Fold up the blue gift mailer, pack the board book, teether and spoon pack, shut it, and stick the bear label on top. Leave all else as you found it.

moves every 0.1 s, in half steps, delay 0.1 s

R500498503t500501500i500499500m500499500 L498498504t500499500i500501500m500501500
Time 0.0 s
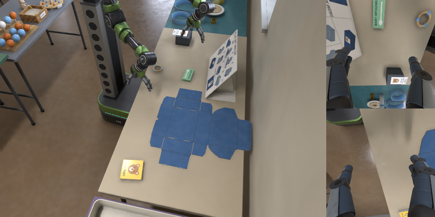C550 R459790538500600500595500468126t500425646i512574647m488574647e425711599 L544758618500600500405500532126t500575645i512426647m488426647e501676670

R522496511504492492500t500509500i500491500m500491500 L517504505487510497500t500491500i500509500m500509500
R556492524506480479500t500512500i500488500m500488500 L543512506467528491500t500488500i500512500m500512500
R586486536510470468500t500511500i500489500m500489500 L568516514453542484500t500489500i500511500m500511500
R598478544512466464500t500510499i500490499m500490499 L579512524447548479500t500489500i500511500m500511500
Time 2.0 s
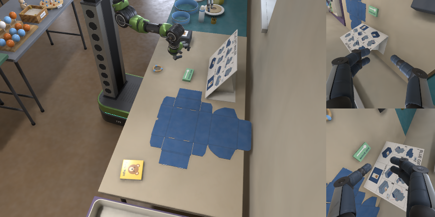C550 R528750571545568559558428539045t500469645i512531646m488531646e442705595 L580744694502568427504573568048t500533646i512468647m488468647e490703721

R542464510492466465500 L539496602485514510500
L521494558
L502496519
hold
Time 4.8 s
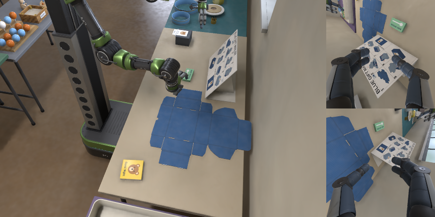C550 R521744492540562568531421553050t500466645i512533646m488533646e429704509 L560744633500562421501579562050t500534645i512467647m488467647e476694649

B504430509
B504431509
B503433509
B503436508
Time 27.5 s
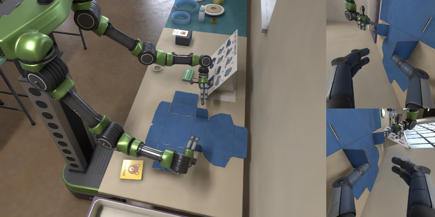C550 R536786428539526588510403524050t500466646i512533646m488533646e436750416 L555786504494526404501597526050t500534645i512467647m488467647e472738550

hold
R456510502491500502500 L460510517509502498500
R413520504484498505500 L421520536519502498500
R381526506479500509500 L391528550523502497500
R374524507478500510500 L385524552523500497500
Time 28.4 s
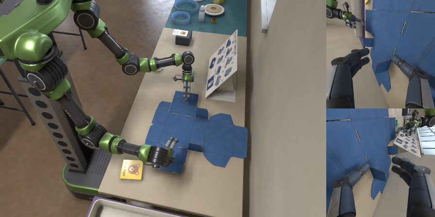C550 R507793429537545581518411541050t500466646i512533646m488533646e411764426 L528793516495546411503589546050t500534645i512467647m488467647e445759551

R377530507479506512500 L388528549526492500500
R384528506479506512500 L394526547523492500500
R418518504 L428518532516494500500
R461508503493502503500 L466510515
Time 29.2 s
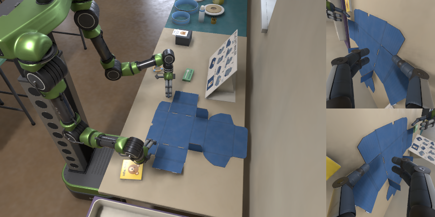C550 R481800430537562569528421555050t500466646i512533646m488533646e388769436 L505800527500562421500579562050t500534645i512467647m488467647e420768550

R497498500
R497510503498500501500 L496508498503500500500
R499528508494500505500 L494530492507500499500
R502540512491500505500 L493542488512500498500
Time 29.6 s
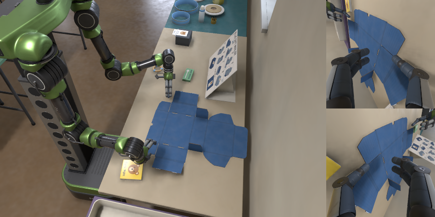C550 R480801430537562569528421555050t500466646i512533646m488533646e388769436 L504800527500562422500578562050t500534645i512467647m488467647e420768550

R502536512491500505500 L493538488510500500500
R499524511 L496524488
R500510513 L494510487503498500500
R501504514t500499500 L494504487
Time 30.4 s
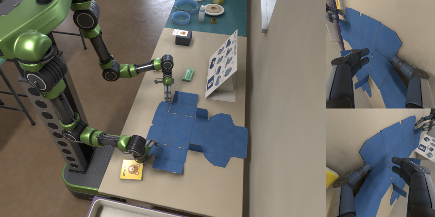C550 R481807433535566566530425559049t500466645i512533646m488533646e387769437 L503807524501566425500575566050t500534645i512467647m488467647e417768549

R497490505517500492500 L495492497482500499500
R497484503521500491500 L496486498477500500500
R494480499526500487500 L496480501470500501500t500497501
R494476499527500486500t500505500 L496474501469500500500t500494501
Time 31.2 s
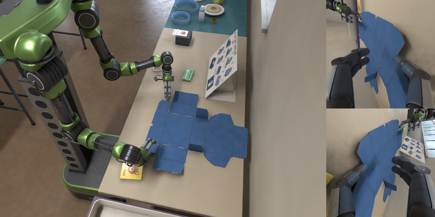C550 R481800433542546578521411541054t500462646i512533646m488533646e386770437 L503800525501547412500588547055t500539646i512467647m488467647e418768550

R502480519t500506500 Lt500491499
Rt500502500
R499498506 Lt500499500
Rt500498500 Lt500502501
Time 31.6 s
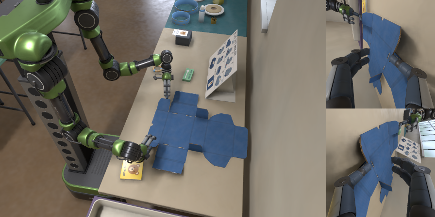C550 R481795435542545579521411539045t500471645i512533646m488533646e386770437 L502796522501545411500589545044t500528645i512467647m488467647e417768550

Lt500504501
R502492512503500497500t500496500 L497490490497500500500t500505501
R504476527t500496501 L491474473494500499500t500506501
R509464546509498495500t500495501 L486464454490500500500t500506501
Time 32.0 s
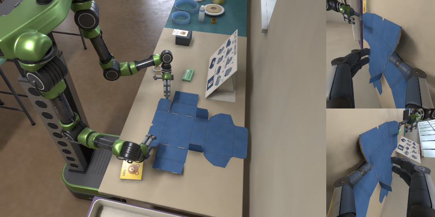C550 R481795436542544579521410539046t500470645i512533646m488533646e386770437 L502795522501545411500589545045t500529645i512467647m488467647e417768550

R512464562515498493500 L483466437484502500500t500506501
R513478574517500492500t500494501 L479478427480502501500t500506501
R515494583515500493500 L479494420482500499500t500505501
R517514581 L477512421490500500500
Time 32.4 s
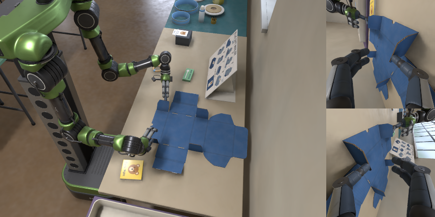C550 R483790444543539582518408534049t500467645i512533646m488533646e385770438 L500790514501539408500592539050t500534646i512467647m488467647e415769549

R517534579500500500500 L478534422503500500500t500501500
R514548566491500505500 L483548434510500500500
R511554548487500506500 L487556452516500500500
R507550528485500507500t500500501 L492550471516500500500t500499500
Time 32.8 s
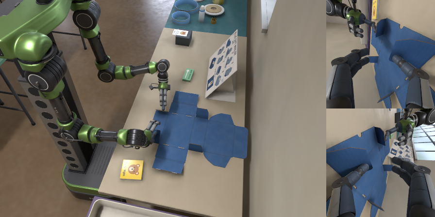C550 R487794460543536583517407532052t500464646i512533646m488533646e383770439 L496794498500537407500593537052t500536646i512467647m488467647e410769547

R503540513487500506500 L497540487513500500500
R501526504t500501500 L499526496510500500500
R498514501496500501500
R496490495502500499500 L499490506497500500500
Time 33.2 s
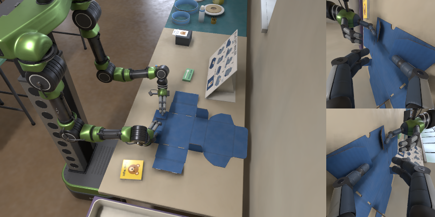C550 R488802463541544580521410539050t500465646i512533646m488533646e383770439 L495802494500544410500590544050t500534646i512467647m488467647e410769547

R493460488511500494500 L500460513486498499500t500500499
R487432464520500489500 L505432537477498500500
R480416434526500487500 L511416568473500499500
R473424406522500490500 L520424595476500499500
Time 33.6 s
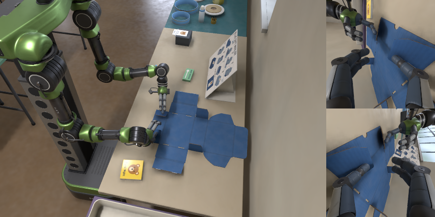C550 R487797461543539582518408535050t500466646i512533646m488533646e382770439 L496797497501539408500592539050t500534645i512467647m488467647e410769547

R470446390518500491500 L525446611482500499500
R476470406511500494500 L520472595487500500500
R486488444 L511486555
L501496520497502500500
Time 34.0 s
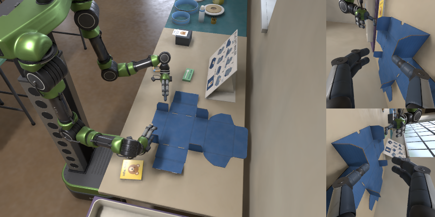C550 R482786443545526585513404523050t500466646i512533646m488533646e384770438 L500786514501527404500596527050t500534645i512467647m488467647e415769550

hold
R497498500
hold
hold
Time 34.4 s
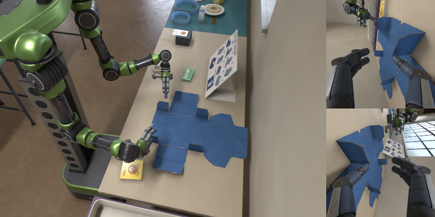C550 R482785441545526586512403523050t500466646i512533646m488533646e385770438 L500785517500526403500597526050t500534645i512467647m488467647e416768550

L500500500
L502502499
hold
hold
hold
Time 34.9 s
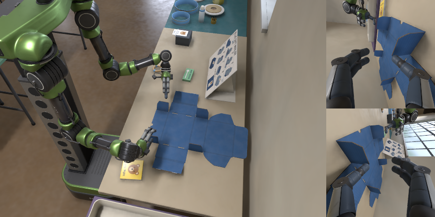C550 R482785441545526586512403523050t500466646i512533646m488533646e385770438 L501786517500526403500597526050t500534645i512467647m488467647e416768550

R462512507505502503500 L509482480500476516500
R424524515511504507500 L520464461501454530500
R398534526515508506500 L525456449501438540500
R400534532511506501500 L527458450500434541500
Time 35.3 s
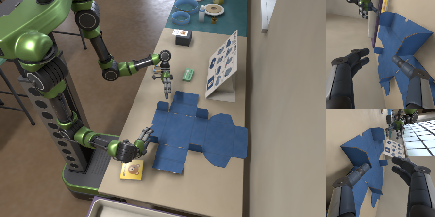C550 R476788442545524586514403520050t500466646i512533646m488533646e380769441 L503783514510526404489596525050t500534645i512467647m488467647e415769550

R431532535496494488500 L529468456498432542500
R470528532478480476500 L531474462498432542500
R499522524465470472500 L529484466498434542500
R511516517461468475500 L526490469498434542500
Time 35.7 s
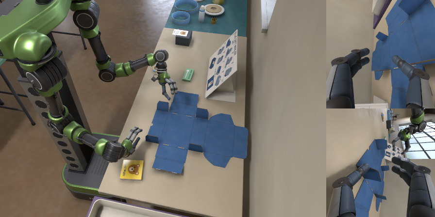C550 R463793448545523587509403521050t500466646i512533646m488533646e367768449 L509777505541534415456589514050t500534645i512467647m488467647e412769548

R509508508472478484500 L521496472496434542500
L518498475496434542500
R498498501496496498500 L514506476496434542500
L514512476496434542500
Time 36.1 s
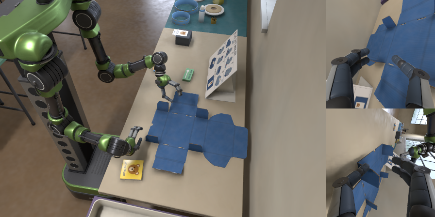C550 R464796450535534587493408538050t500466646i512533646m488533646e367768447 L514776500561546436433573489050t500534645i512467647m488467647e412769546

L513520474493434542500
L512524470493434542500
L509532467493434542500
L507538464491434543500
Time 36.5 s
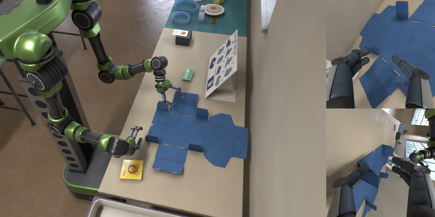C550 R464796450534534588493408539050t500466646i512533646m488533646e367768447 L516779497568560458427556461050t500534645i512467647m488467647e414769544

L507544458491434543500
L508550452491434543500
L510556448491434543500
L513564443488434543500
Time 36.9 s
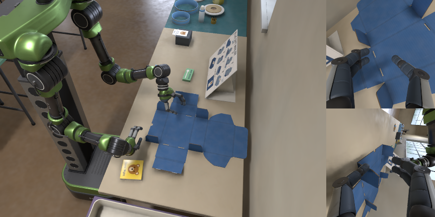C550 R464796450534534588493408539050t500466646i512533646m488533646e367768447 L519788489560579485440532427050t500534645i512467647m488467647e420767540

L518574439487434541500
L521576440490438539500
L514554457493458526500
hold
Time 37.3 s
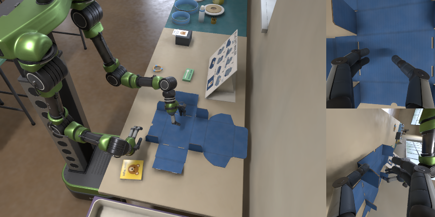C550 R464796450534534588493408539050t500466646i512533646m488533646e367768447 L521802479540592501469515406050t500534645i512467647m488467647e429764533

hold
hold
hold
hold
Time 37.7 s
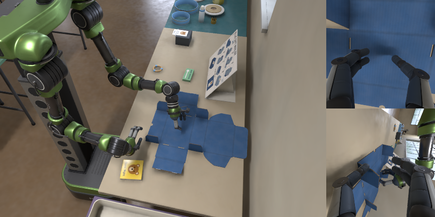C550 R464796450534534588493408539050t500466646i512533646m488533646e367768447 L522805476535594503477511403050t500534645i512467647m488467647e431763532

hold
R500500500 L500500503
hold
R500500503
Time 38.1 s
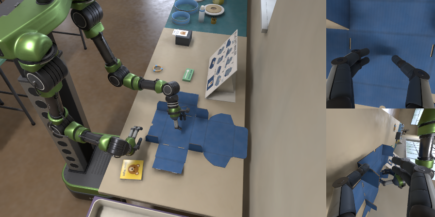C550 R465796450534534588493408539050t500466646i512533646m488533646e367768447 L522805476535594503476511403050t500534645i512467647m488467647e431763532

hold
hold
hold
R503502526500502500500 L500516500
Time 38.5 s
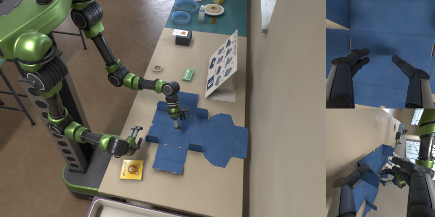C550 R465796450534534588493408539050t500466646i512533646m488533646e367768447 L522805476535594503476511403050t500534645i512467647m488467647e431763532

R509504549 L497534500
R517504556 L497540500
R523502541 L497532500500498500500
R524500520500500497500 L498520501
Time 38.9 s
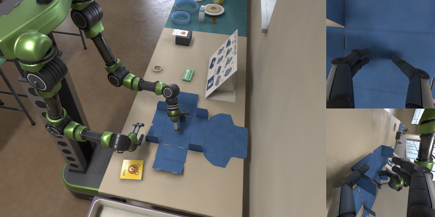C550 R467797457535534587493408539050t500466646i512533646m488533646e365768446 L522810476535594503476511403050t500534645i512467647m488467647e431764532

R522496505 L500518503t500501501
R522490498
R520480496497500497500
R528470493498498494500 Lt500503502
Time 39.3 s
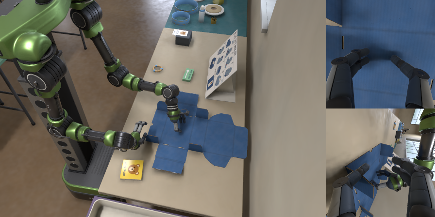C550 R471796458535534587492408539050t500466646i512533646m488533646e368768444 L522811475535594501477510403048t500532644i512467647m488467647e431763532

R537460491495496491500 Lt500504503
R551456487496496488500 L497516505504500502500
R560456485494496487500 Lt500505502
R570466482494496487500
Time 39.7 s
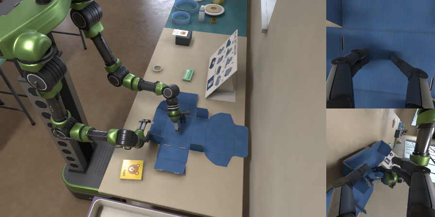C550 R476790457535534587488409540049t500466646i512533646m488533646e373769442 L523811475535594501477509403048t500532645i512467647m488467647e431763532

R576478480494494487500 Lt500505501
R579494480494494487500 Lt500505501
R575506481494494487500t500496500 Lt500506501
R564516484496496488500t500494500
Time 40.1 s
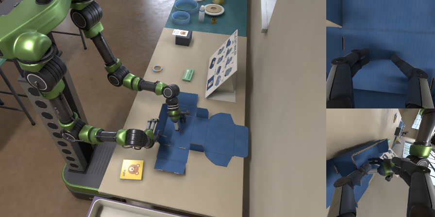C550 R490785453535534587479412543045t500470645i512533646m488533646e385770438 L523811476535594501477509403049t500533646i512467647m488467647e431763532

R551520487498498491500t500493500
R528516493499498496500t500491500 Lt500506501
R504506499t500491501
R474490506503502503500t500490501
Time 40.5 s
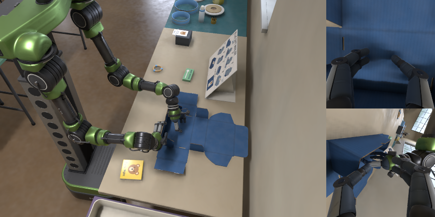C550 R498787451535534587474414544045t500471644i512533646m488533646e393769436 L523811476535594501477509403049t500533645i512467647m488467647e431763532

R450478512503504507500t500489501 Lt500507501
R434470517505504509500t500491501
R436470516505504509500
R455478511
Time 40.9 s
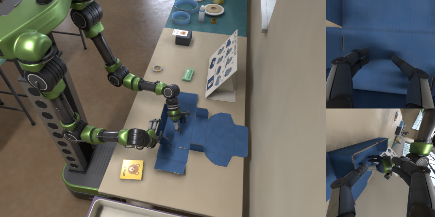C550 R490783454536534587478413544054t500461645i512533646m488533646e388769437 L523811476535594501477509403049t500533645i512467647m488467647e431764532

R478490505503500503500t500500501 L494518502
Rt500504500
Rt500506499
Rt500505499 Lt500507502
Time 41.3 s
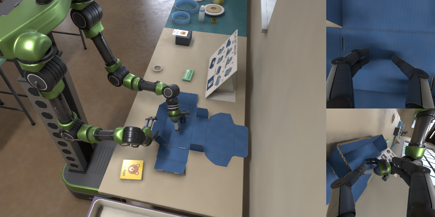C550 R486781454536534587480412543055t500460646i512533646m488533646e383770439 L523811476535594501477509403049t500533645i512467647m488467647e431763532

R504494499501502502500i500496500m500496500 Lt500508502
R530466486503508507500t500510500i500488500m500488500
R562436475506516513500t500512500
R591420470507518512500t500512500i500490500m500490500
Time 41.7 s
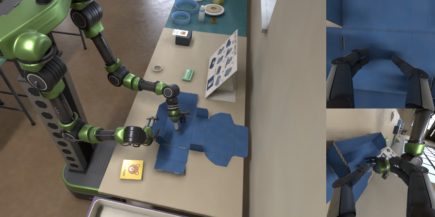C550 R489778453537534587484411542041t500469645i512527646m488527646e385770438 L523811476535594501477509403049t500533646i512467647m488467647e431763532

R608426474506514511500t500505500i500495500m500495500
R621442482507506505500t500505500i500497500m500497500
R628458487506502501500
R634480487506498498500t500508497i500494498m500494498 Lt500509502
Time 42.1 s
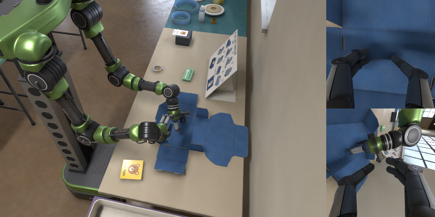C550 R509766449541532585492408539024t500478645i512520646m488520646e406767432 L523811476535594501477509403049t500533646i512467647m488467647e431763532

R634498484505498496500t500501500i500499500m500499500
R630522480503498495500 Lt500509501
R624542472502500493500i500502501m500502501
R611564462499502493500
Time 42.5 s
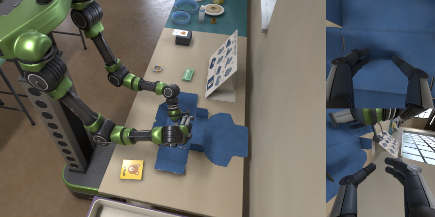C550 R533766446540529587489407536020t500481645i512518646m488518646e427758426 L523811476535594501477509403049t500533646i512467647m488467647e431763532

R596582453499504493500 Lt500509501
R574598445496508495500
R555610440495510497500
R531616436492510499500 Lt500510502
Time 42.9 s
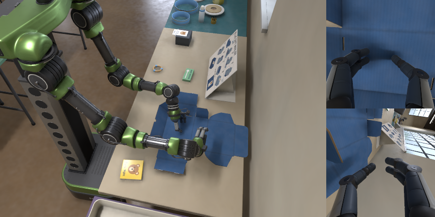C550 R550781437543527586486408536021t500480645i512518646m488518646e440748421 L523811476535594501477509403050t500534645i512467647m488467647e431764532

R514614437490510500500
R502582455
hold
Lt500510501
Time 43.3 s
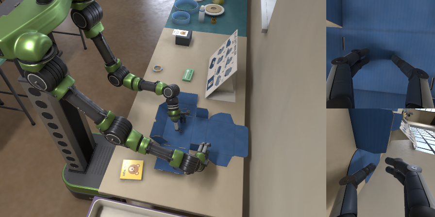C550 R554798428547530583488409540021t500480645i512518646m488518646e447741416 L523811476535594501477509403049t500534646i512467647m488467647e431764532

R497502500497502500500
hold
hold
hold
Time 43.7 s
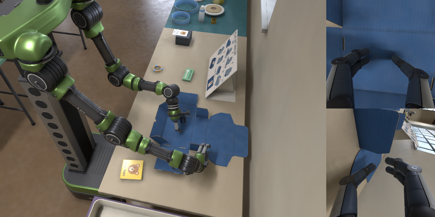C550 R553799427548531582488410541021t500480645i512518646m488518646e446742416 L523811476535594501477509403050t500534645i512467647m488467647e431764532

R506504526 L494520502
R509506549 L494522502
R505506557
R495504548500502500500 Lt500511502
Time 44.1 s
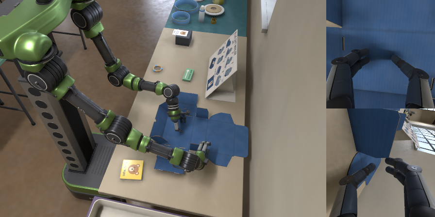C550 R554800433547531582488410541021t500480645i512518646m488518646e447742418 L523811476535594501477509403049t500534645i512467647m488467647e431764532

R487500528
R479498515500500497500
R477492506499500496500
R475488507497498493500
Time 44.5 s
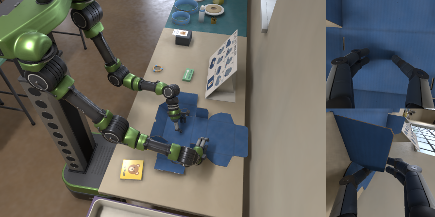C550 R553800437548531582488410541021t500480645i512518646m488518646e443747422 L523811476535594500477509403050t500534645i512467647m488467647e431764532

R471482508496498488500
R465478510493498485500 L494522502
R456474512492498481500
R450472515490498478500
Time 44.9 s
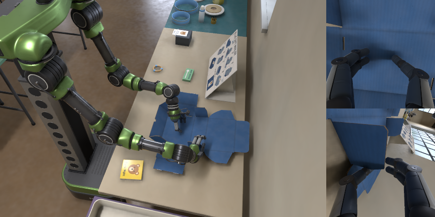C550 R548796439550530581480413545022t500479646i512518646m488518646e435753424 L523811476534594500477508403051t500535645i512467647m488467647e431764532

R443474515487498474500
R440478518486500473500t500502500
R435486519486502473500
R434492520487502474500t500502500 Lt500508502
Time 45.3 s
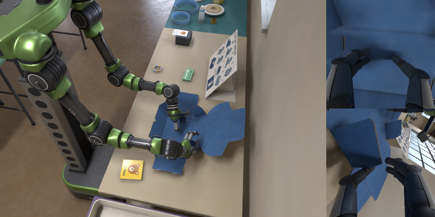C550 R539790441555528579465422552022t500479646i512518646m488518646e421761428 L522811476534594500476508403051t500536646i512467647m488467647e431764532

R437500520487502477500
R443508518488502479500
R447514517485504479500 Lt500507502
R453518515485504479500t500499500 Lt500507501
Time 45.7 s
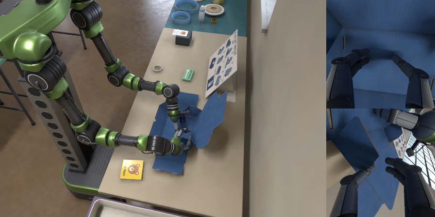C550 R528789444560526575455433559019t500482645i512518646m488518646e405767433 L522811476535594500477508403051t500536646i512467647m488467647e431764532

R460520514485504481500t500498500
R470518511487502484500t500497500 Lt500506501
R482514507492502491500t500496500
Rt500495501
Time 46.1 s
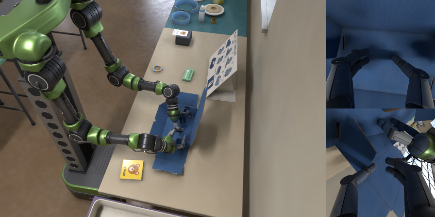C550 R522791446565526572449445566019t500483645i512518646m488518646e394769436 L522811476535594500477508403051t500536646i512467647m488467647e431763532

hold
Lt500505501
Rt500495501
Rt500495501 L497520503
Rt500495502 L497508503
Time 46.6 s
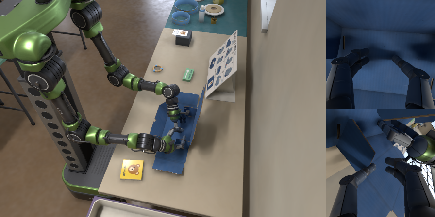C550 R521791446566525571448446567020t500481645i512518646m488518646e392769437 L522811476535594500477508403051t500535645i512467647m488467647e431763532

R500510500t500494502 L497490503t500504502
L497454503t500504501
L496424501503504497500t500502501
Rt500492502 L483426508499524483500t500497499
